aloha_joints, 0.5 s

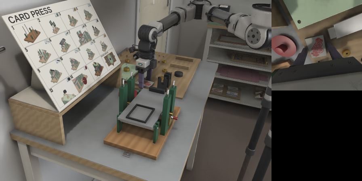R joints 42 96 -98 113 -87 80 78, 678 110 26, -1 0 -100, -12 -99 0, 68. Torso joints 617. Base. Camera 357 1095 550, 30 -82 -48, -93 -37 4
[0.731, 1.676, -1.716, 1.979, -1.526, 1.399, 1.356, 0.62, 0.617, 0.000, 0.000, 0.000]

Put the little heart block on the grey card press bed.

[0.732, 1.683, -1.706, 1.981, -1.515, 1.405, 1.354, 0.38, 0.618, 0.000, 0.000, 0.000]
